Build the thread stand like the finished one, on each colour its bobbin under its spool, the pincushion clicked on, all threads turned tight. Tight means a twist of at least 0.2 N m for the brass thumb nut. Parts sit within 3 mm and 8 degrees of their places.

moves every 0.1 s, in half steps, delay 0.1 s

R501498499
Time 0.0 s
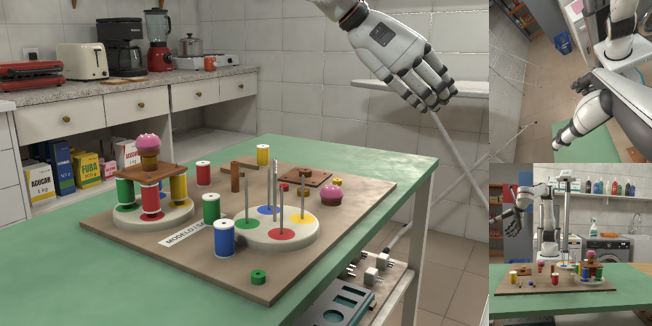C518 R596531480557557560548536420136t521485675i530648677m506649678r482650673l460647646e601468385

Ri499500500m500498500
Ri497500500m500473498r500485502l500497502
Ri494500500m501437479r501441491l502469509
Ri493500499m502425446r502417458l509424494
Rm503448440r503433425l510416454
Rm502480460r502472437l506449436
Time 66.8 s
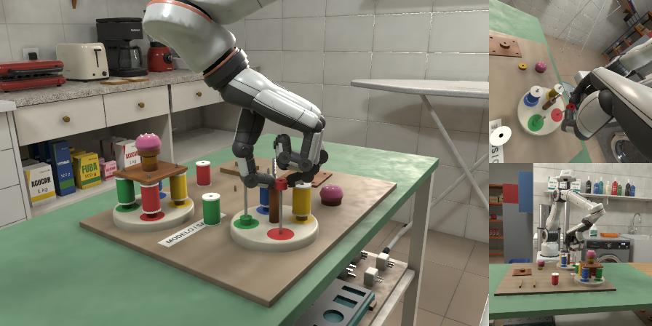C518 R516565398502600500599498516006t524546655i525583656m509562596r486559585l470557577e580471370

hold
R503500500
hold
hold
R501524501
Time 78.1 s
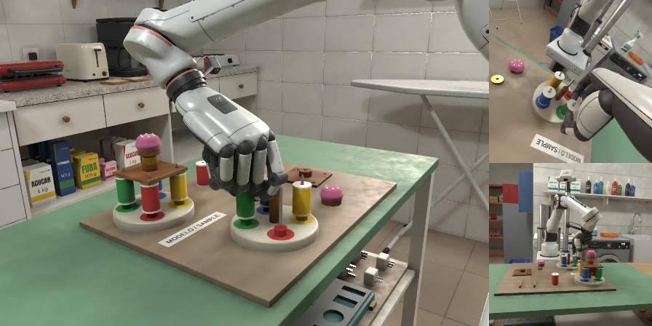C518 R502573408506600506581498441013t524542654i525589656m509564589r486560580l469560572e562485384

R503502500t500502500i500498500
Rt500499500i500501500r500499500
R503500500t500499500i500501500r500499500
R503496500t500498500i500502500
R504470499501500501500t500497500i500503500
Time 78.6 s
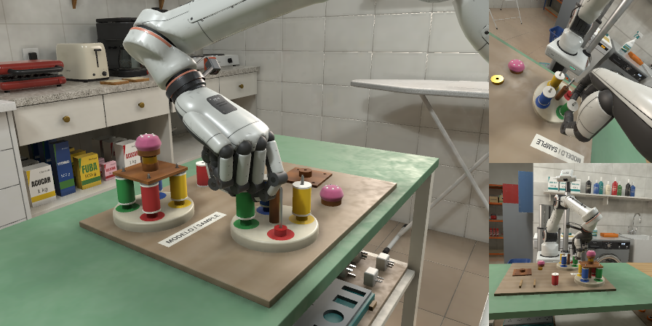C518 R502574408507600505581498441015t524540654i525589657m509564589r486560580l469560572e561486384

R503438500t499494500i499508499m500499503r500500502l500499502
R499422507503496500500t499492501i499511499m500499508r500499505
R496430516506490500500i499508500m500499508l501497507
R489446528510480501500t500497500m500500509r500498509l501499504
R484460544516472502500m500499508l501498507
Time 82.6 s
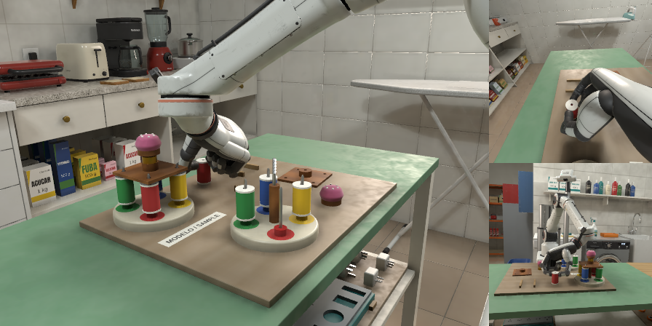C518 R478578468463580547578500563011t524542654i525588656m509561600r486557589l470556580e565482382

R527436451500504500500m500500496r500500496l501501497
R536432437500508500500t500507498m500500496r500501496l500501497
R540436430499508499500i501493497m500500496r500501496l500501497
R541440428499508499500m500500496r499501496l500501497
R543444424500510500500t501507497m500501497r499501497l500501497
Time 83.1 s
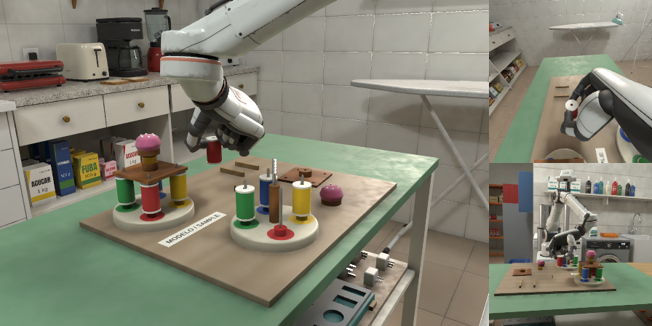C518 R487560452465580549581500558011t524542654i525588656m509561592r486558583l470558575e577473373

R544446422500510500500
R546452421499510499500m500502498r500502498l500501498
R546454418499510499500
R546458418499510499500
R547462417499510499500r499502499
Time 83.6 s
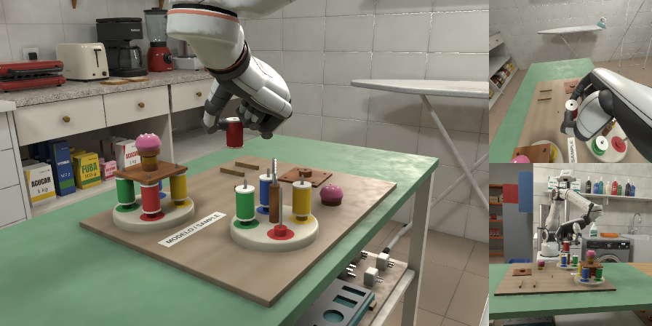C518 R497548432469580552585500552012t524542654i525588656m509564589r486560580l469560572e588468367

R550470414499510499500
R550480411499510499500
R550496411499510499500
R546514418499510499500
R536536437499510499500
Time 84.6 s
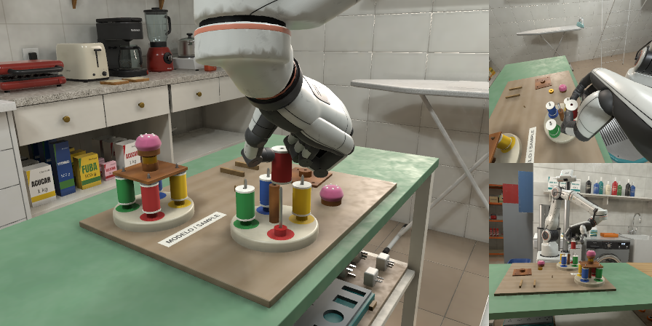C518 R515555400476580556591499541012t524542654i525588656m509564589r485561579l469560572e596466360

R501498501
hold
hold
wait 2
R501500504
hold
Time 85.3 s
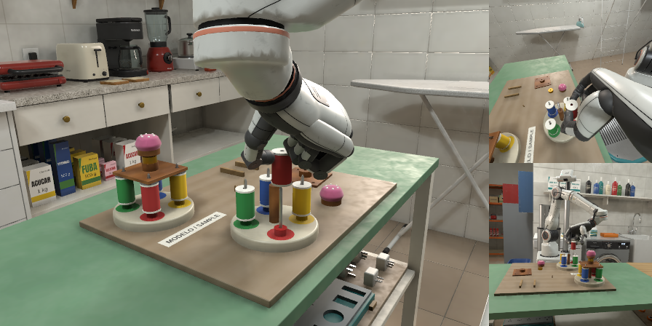C518 R515555400476580555591499541012t524542654i525588656m509564589r485561579l469560572e596466360

hold
R503498500
hold
R501500499
R500502500
R500504500
R500504500
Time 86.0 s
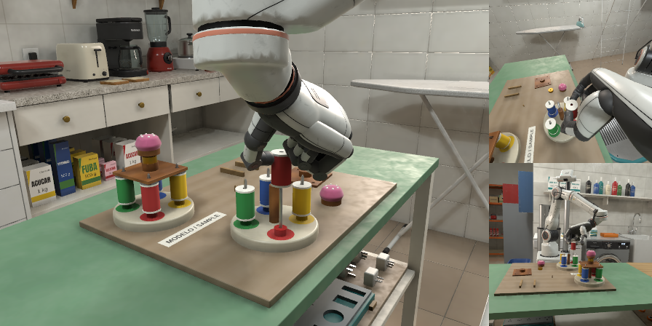C518 R515555400476580555591499541012t524542654i525588656m509564589r485561579l469560572e596466360

R503506500
R503508500
R501508501
R501508501
R503506500
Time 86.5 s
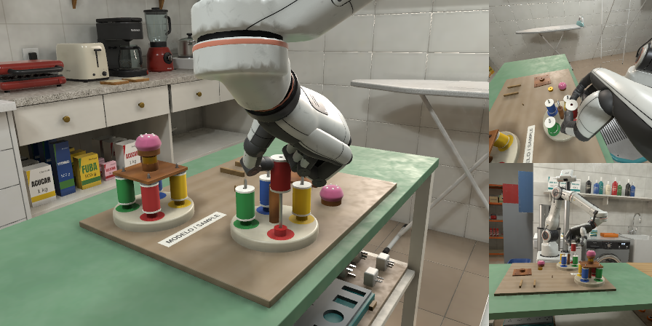C518 R515557400476580555591499541012t524542654i525588656m509564589r485561579l469560572e595466360

R503502500
hold
hold
R503520503
R503544503
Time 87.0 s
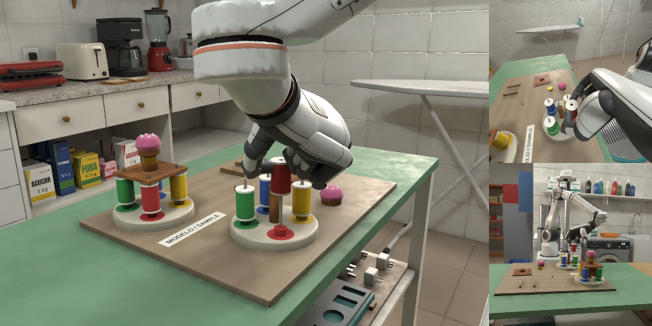C518 R515559400476580555591499541012t524542654i525588656m509564589r485561579l469560572e594466360

R501556501
R500554500
R501544501499498499500
R504532501
R503514500
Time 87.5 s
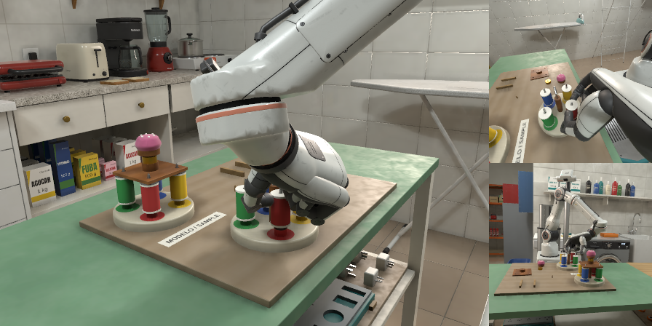C518 R515573400477580555591498541012t524542654i525588656m509564589r485561579l469560572e588468359

hold
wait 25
Rt500504499i501496498
R501498501t500501500i500499500
Rt500499500i500501500
R501494501t500498500i500501500
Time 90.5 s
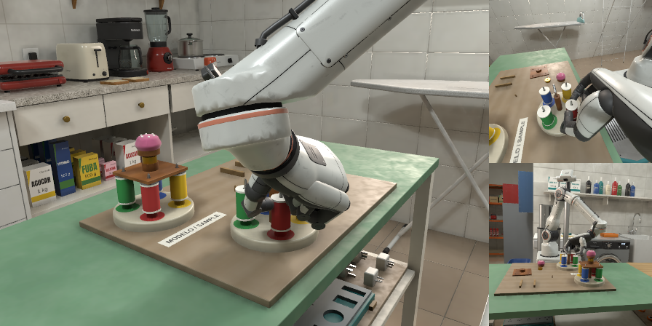C518 R515573400476580555591499541013t525542654i525589656m509564589r485561579l469560572e587468359

R503470503t500498500i500502500
R504442507500498500500t500498500i500502500
R508418526496492499500t499494500i499508500m500499505r500499502l500499502
R514410545492488497500t499496500i499507500m500499508r500497509l501497508
R521422572487482493500m500500508r501498506l500498505
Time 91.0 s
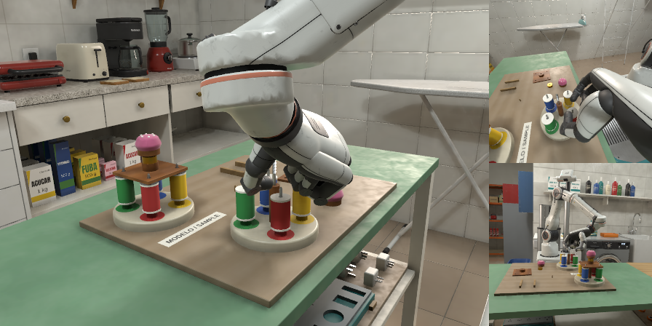C518 R516560403475582551589499545021t524536654i524595656m509563592r486560581l469559573e599465361

R526446592483476489500m500500509r501496506l501498508
R529474606482472487500m500499507r500497505
R530494610483470486500m500499505l501498504
R529514612485470484500m500500503r500500503l501500502
R528524608485470484500r500501502
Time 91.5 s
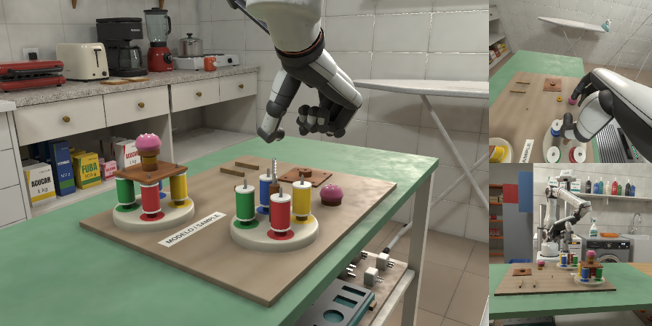C518 R522551425474591531577500564023t524535654i524598656m509562604r486555591l469556583e613463364

R528534605486472483500r500501502l500500501
R528542602489472483500r500501502
R525548599490474482500
R525552596490474482500
R522560593492474483500
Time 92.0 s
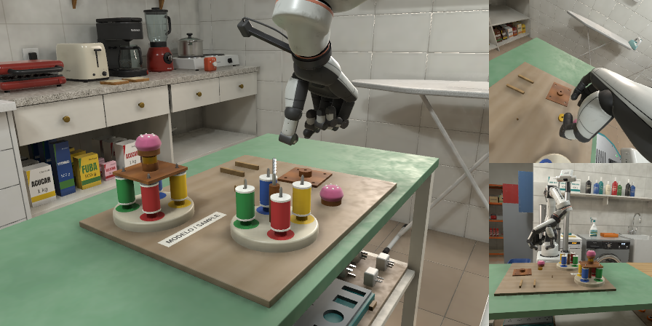C518 R530562452484598510557500582023t524535654i524598656m509562605r486557594l469555584e610464367

R522564588493476484500
R518564578496478484500
R515562561499482487500
R510552538500490492500
R506538520501496496500
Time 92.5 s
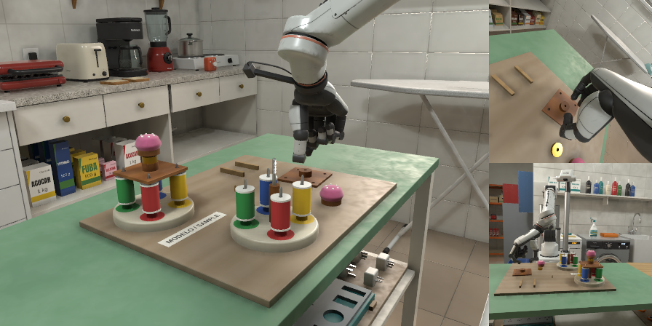C518 R536580475499600499537501593023t524535654i524598656m509562605r486557594l469555584e597467381

R503520509503498500500
R501506501
hold
hold
hold
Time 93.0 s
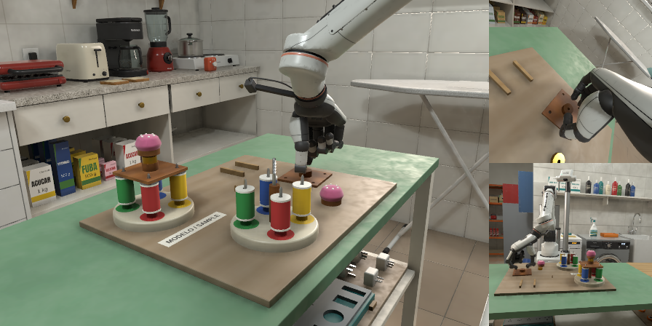C518 R536584477500600500535500593023t524535654i524598656m509562605r486557594l469555584e596468383

hold
R500498497
hold
hold
hold
R503510500t500505500i500495500
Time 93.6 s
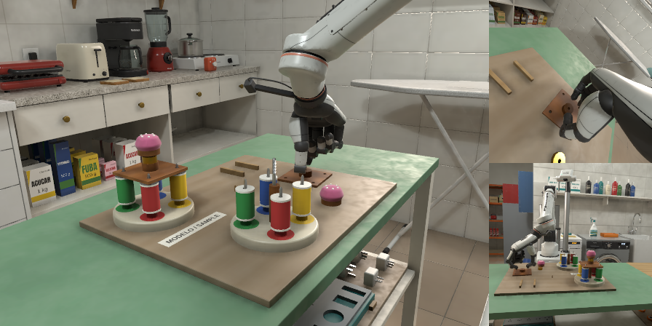C518 R536584476500600500536500593023t524535654i524598656m509562605r486557594l469555584e596468382

R504518499499500499500
R503520497i501495500
R501514499t501502500i501495500
Ri501495500
Rt500502500i500495500
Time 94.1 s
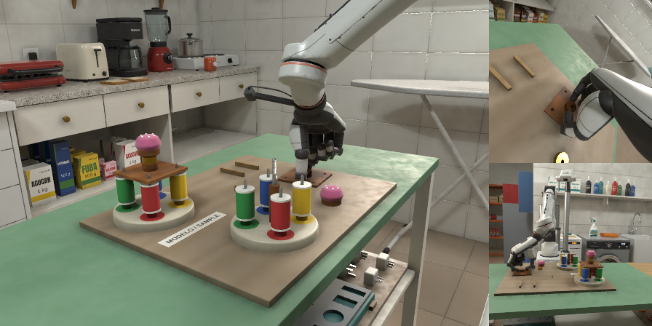C518 R537588476501600499535500594014t524541654i525590656m509562605r486557594l469555584e594469384

Rt499498500i500495500
Rt500500499i500499500
Rt501504499i501497498m500500497r500501497l501501498
Rt501508498i501495497m500499495r500500496l501501496
Rr500500496
Rt501508498i501493498m500500495r500500496l501501496
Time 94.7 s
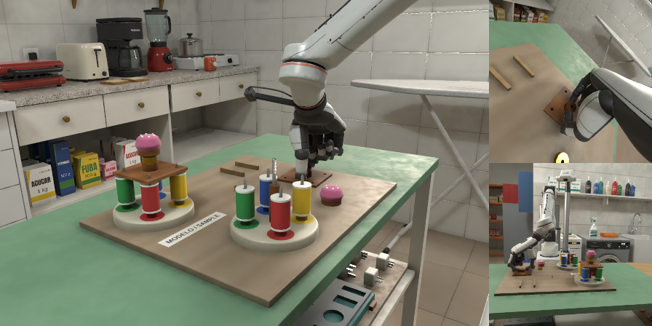C518 R537588476501600499536500593011t525542654i525587656m509562602r486557591l470556582e594469384

R500490500m500500495r499500496l501501497
R500478497i501492497m500500496r499500496l501501497
R496454484t500507498m500500496r500501496l500501497
R492432469m500500496r500501496l500501497
R485420448500502500500m500500496r500501496l500501497
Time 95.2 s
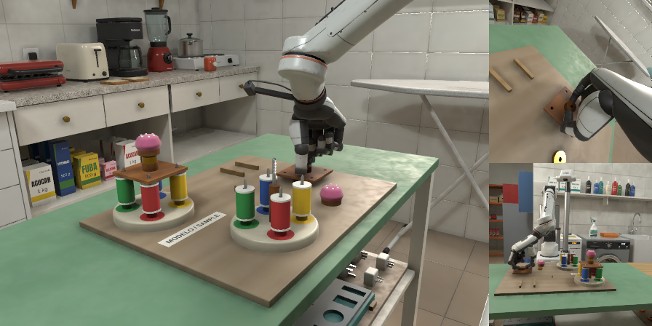C518 R536583475501600499536500593010t525543654i525587657m509561595r486557585l470558577e596468382

R478422429m500501496l500501497
R474432416499502499500r499502498
R472438409499504499500
R469446406m500502499r500502499l500500499
R469452404497502500500
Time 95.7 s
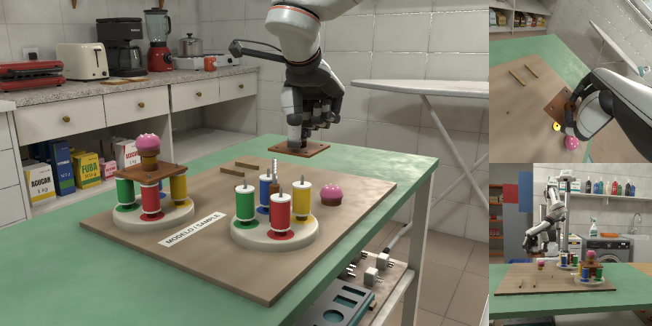C518 R529562454501600501538499592011t525543654i525587657m509563590r486559580l469559573e606464369

R468458402497504500500r500502499
R468462399
R468468399496502499500
R468474399496504499500
R468486405
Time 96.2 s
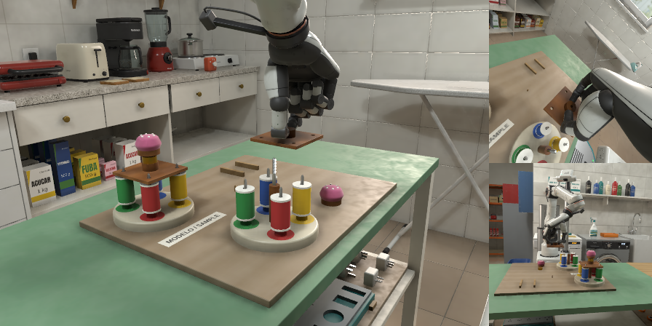C518 R520551427501600501541498591012t525543654i525587657m509564589r486561580l469559572e607464365

R474500416497502500500
R482512442497502500500
R490520467
R497516486
hold
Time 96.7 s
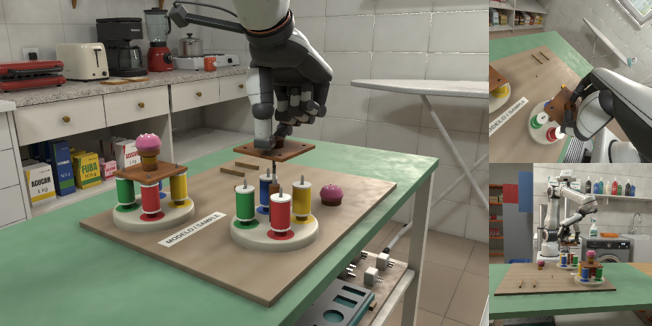C518 R514553410501600501543499590012t525543654i525587657m509564589r486561580l469559572e604464365

hold
hold
R503502500499494501500
R501506499500488500500
R501506499
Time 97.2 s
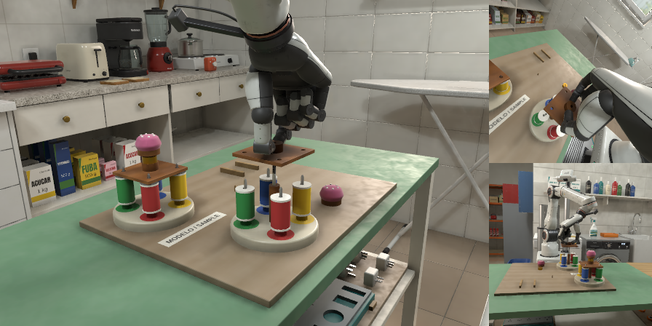C518 R514554410501600500541500591012t525543654i525587657m509564589r486561580l469559572e605464365

R503504500
R501506501
R501508501
R501508501
R503506500
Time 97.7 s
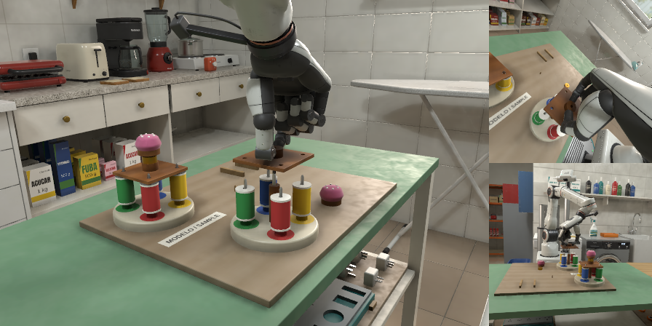C518 R514556410501600500538499592012t525543654i525587657m509564589r486561580l469559572e605464364

R503504500
hold
hold
hold
hold
R501516501
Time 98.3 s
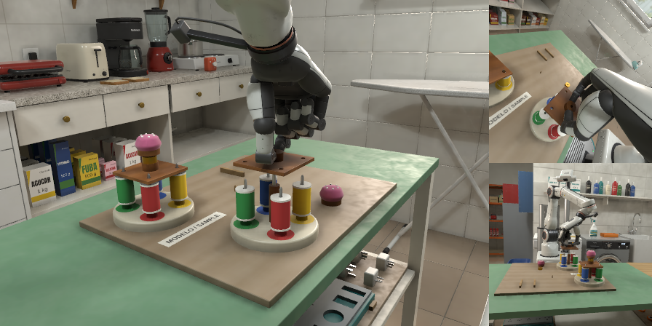C518 R514557410501600500538499592012t525543654i525587657m509564589r486561580l469559572e605464365

R501532501
R501534501
R501524499500498500500
R501522499
R503522500
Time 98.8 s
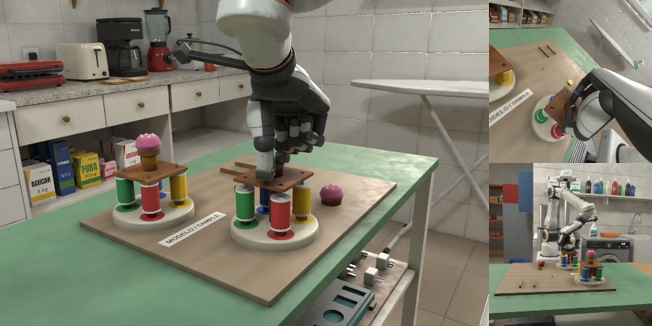C518 R514564410501600500537499593012t525543654i525587657m509564589r486561580l469559572e603464365

R503512500
hold
R501500501
hold
Rt500505498i501494498
Rt500502499i500498499
R501498501t500499500i500501500
Rt500499500
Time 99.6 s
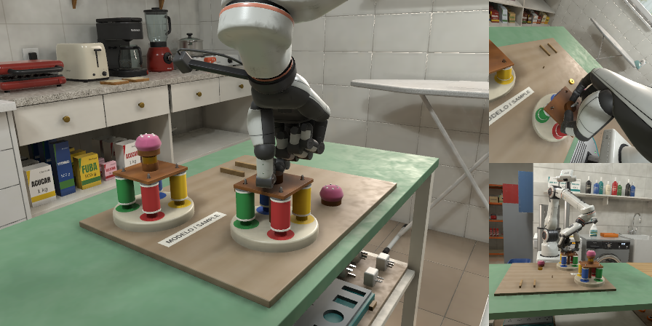C518 R514567410501600500537499593013t524542654i525588657m509564589r486561580l469559572e602464365

R503494500t500498500i500502500
R503470500t500498500i500502500
R503444506499498501500t500494501i499507500m500499502r500499502l500499502
R514438531497492500500t499495500i499508500m500499508r500500505
R527450558499484499500t499497500m500499508r500499506l501497507
R533480579500478500500m500500509r500499504l501499504
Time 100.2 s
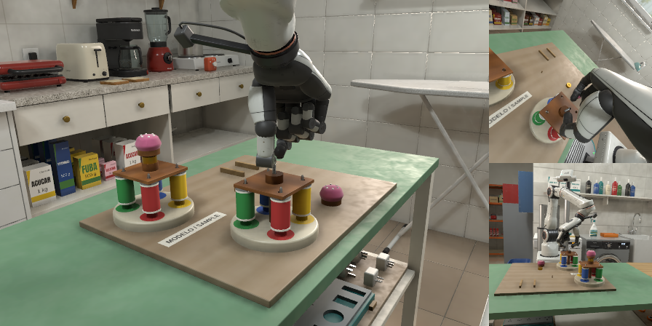C518 R515557413501600500535500594022t524536655i524595657m509563592r486560582l468558574e606464365

R538512589501474501500m499499508r500496506l501498508
R539538588501474501500m499499507r500498507
R538548584501476501500t500501500m500499504r500498505l501499505
R533556577501478501500r500500503
R531564574503480500500r500500502
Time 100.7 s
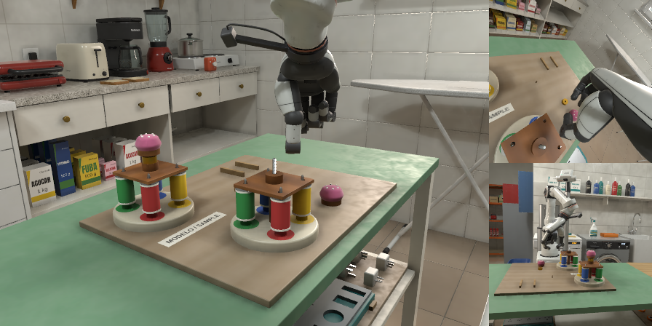C518 R526563437501600498510502599023t524536655i524598657m509562605r486557592l470555584e615463364

R526566561504484501500
R521562544503488503500
R514550526503492503500
R507538513503496500500
R503520503
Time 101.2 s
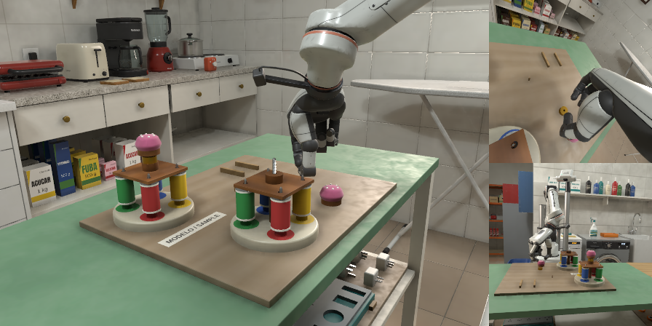C518 R531578450501600498497502600022t524536655i524598657m509562605r486557594l470555584e611463367

hold
hold
hold
Rt500499501i500502502m500500501
Rt501491511i500512513m499501516
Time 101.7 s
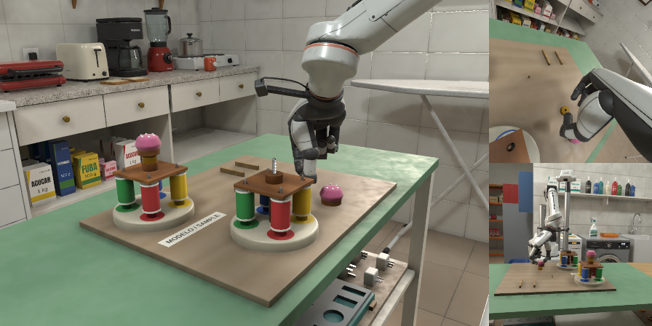C518 R531580450501600499497501600022t524536655i524598657m509562605r486557594l470555584e611463367

Rt500473521i501531521m498514545
Rt499461519i507542516m499555565
Rt498463508i508529506m501582550
Rt498478500i507515499m502568522
Rt499489498i504506498m501534502
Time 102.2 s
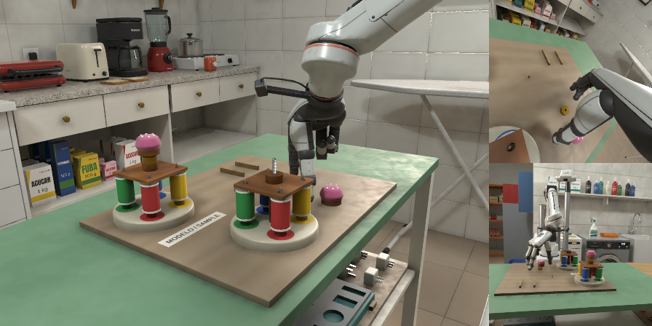C518 R531580450501600499497501600125t522491677i531644678m508630678r486557594l470555584e611463367

hold
Ri501503499
R501496501t500509501i501497500m500494500
R500490500t499514501i501492500m500488500
R501486499t499515501i500492499m500488500
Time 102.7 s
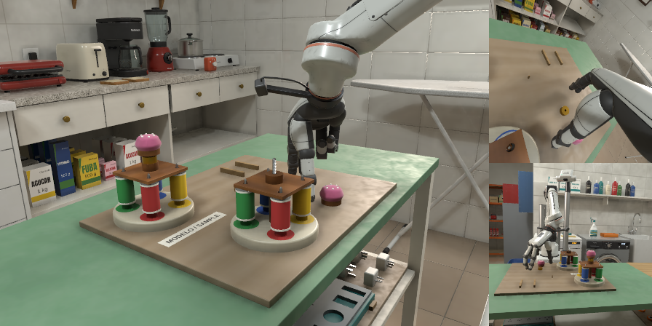C518 R531580450501600499497501600130t522491676i533640680m509645678r486557594l470555584e611463367

R501482499t500512500i500496498m500488500
R501482501501500501500t500512500i500494499m500488500
R501486501t500513500i500489500m500488500
R501498499t500512500i500488500m500488500
R500508500t500510500i500489500m500488500
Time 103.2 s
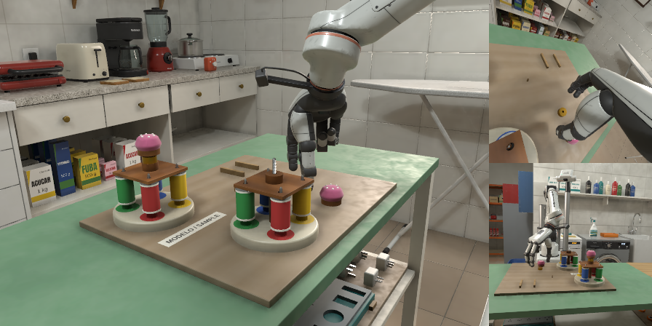C518 R531576450501600499497501600087t521514677i534624678m508622678r486557594l470555584e613463366

R500516500t500509500i500488500m500488500
R503516500t500509500i500488500m500488500
R503512500501500501500t500509500i500488500m500488500
R500508500t500509500i500488500m500488500
R500504500t500509500i500488500m500495500
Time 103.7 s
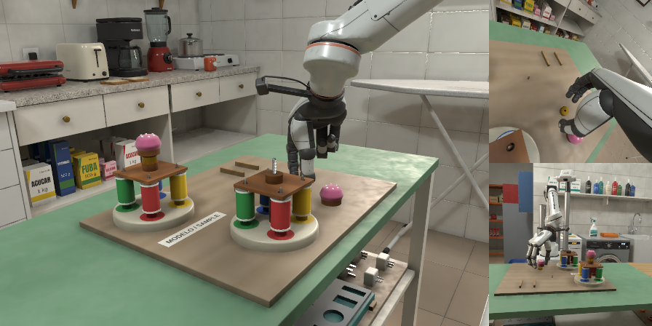C518 R531580450500600500497500600053t521529677i534605678m508602678r486557594l470555584e611463367

Rt500508500i500494500m501495500
Rt500503500i500496500
Rt500499500m500499500
Rt501504499i500496499m500497499r500500498l500500499
R501504499t500505500i500495500m500495500r499500500l500500501
R501514499i500495500r500500501l500500501
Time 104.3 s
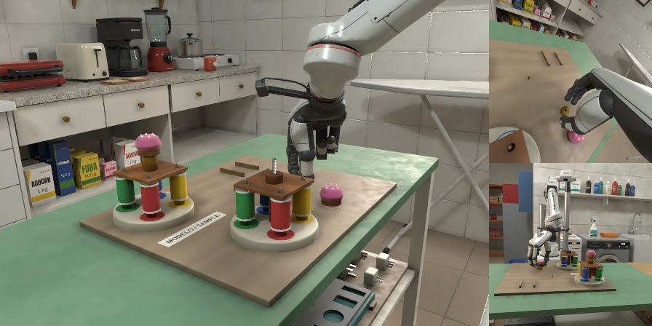C518 R531580450500600500497500600040t521535677i534596678m509597678r486557593l470555584e611463367

R503518500t500503500i500496500m500496500r500500501
R503516500t500504500i500495500m500495500
R501512499500500497500t500504500i500495500m500495500
Rt500504500i500495500m500495500
R501502501500500500500t500504500i500495500m500495500
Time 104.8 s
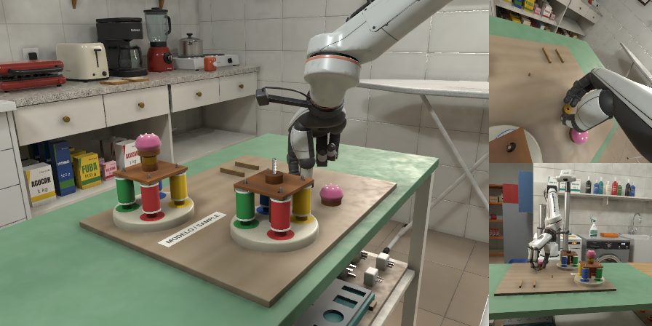C518 R531584450501600500497500600024t521542677i534587678m509588678r486557594l469555585e609464368

Rt500505500i500495500m500495500
Rt500506500i500495500m500499500
Rt500504499i500499499m500499499
R503504500t501508498i499498499m500497499r500500498l501500498
Rt501513496i499496498m499494498r500500496l501501496
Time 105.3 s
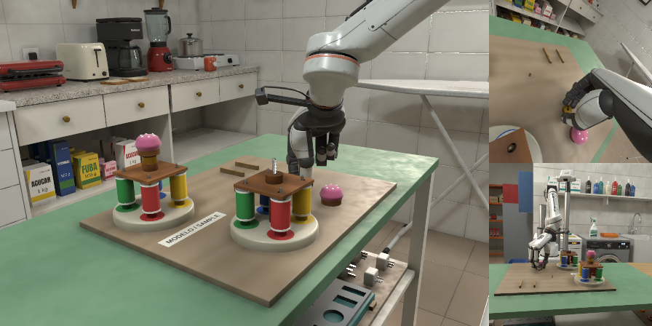C518 R531583450501600499497501600020t521543677i534583678m509585678r486557594l469555585e609464368

Rt501515496i499494499m499494498r500500496
Ri499494498r500500496l501501496
R501500501t501515496i499494498m500494497r500500496l501501496
R501494501r500500496
R499478496501496499500r500501496l500501497
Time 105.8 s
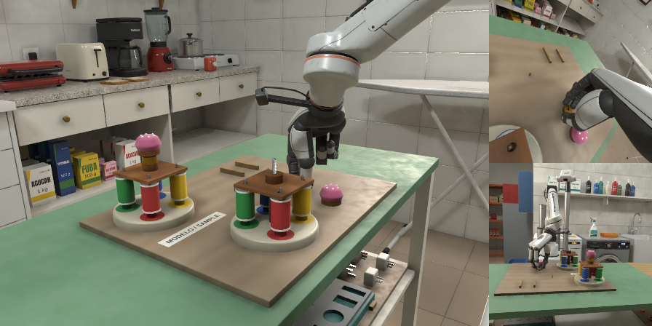C518 R531584450501600499497501600017t521544677i534582678m509584678r486557587l470557578e609464368

R494456486500488500500r500501496l500501497
R489440472501476501500
R486434460501466501500r499501496l500501497
R482436453500462500500
R479442450497460500500
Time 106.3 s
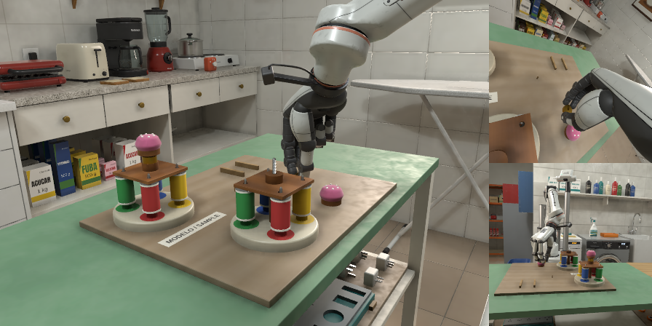C518 R529572445501600501481499598017t521545677i534582678m509584678r486558582l470558574e618463362

R479450453497460500500r500502499l500501499
R480454455499460501500
R482458456499462501500
R482462456497462500500
R482464456497464500500
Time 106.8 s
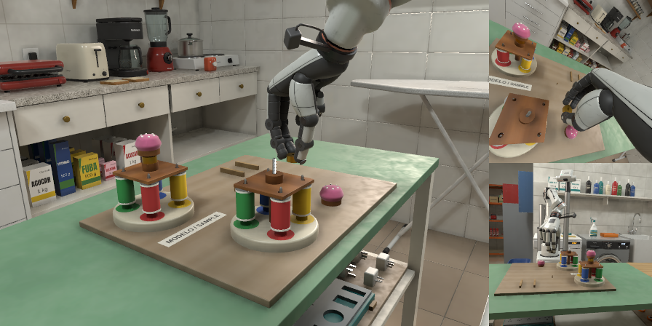C518 R523559432501600501447499585017t521545677i534582678m509584678r486560580l469560572e630464355

R482466459499466501500
R482468459497464503500
R482472459496464501500
R482476459497466500500
R485482462499468501500
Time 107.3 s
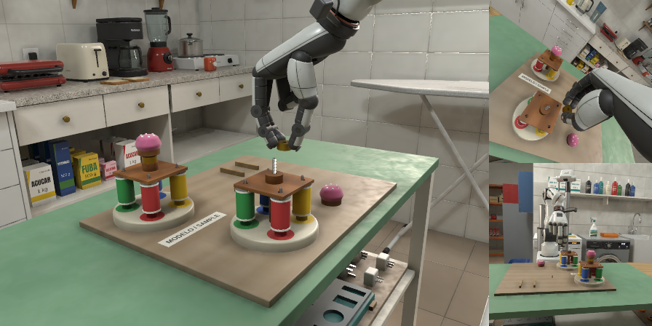C518 R518550420501600501421500562017t521545677i534582678m509584678r486560580l469560572e635466353

R485486465497470503500
R486492469497472500500
R490504476497478500500
R494516483497486500500
R497516491499492501500
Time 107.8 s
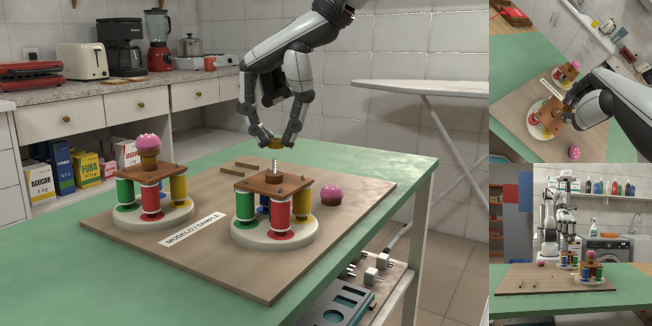C518 R514547411501600501408501539017t521545677i534582678m509584678r486560580l469560572e635466353

R499508496
hold
Rt500514496m500494498r499501499
hold
R500500500497500500500
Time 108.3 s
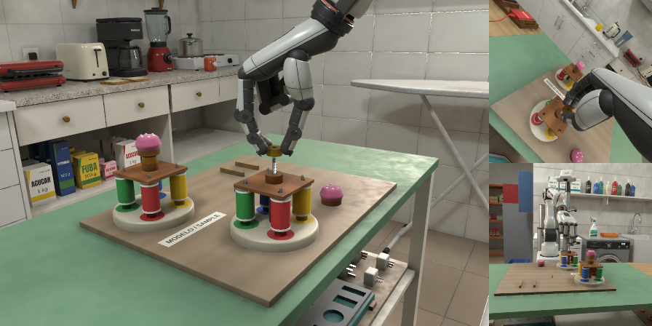C518 R513550410501600501406500535017t521545677i534582678m509584678r486561579l469560572e635465353

R500504500496500499500
R500508500
R500506500
R500506500
R500506500
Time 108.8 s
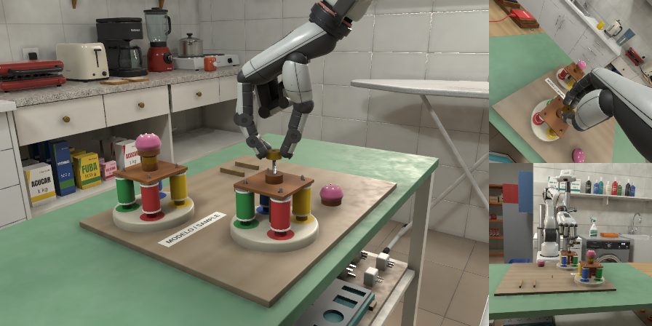C518 R513551410501600499406502535017t521545677i534582678m509584678r485561579l469560572e633465354

R501508501
R501510501
R500508500
hold
hold
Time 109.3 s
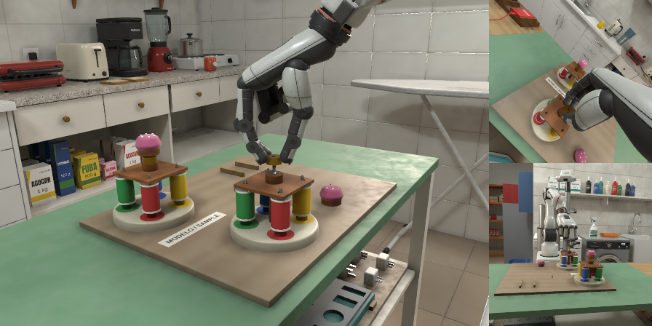C518 R513553410501600499407502535017t521545677i534582678m509584678r485561579l469560572e633465354

R500506500501500501500
R501512499504500501500
R501516499504502501500
R500514500501504501500
R501510501500510500500
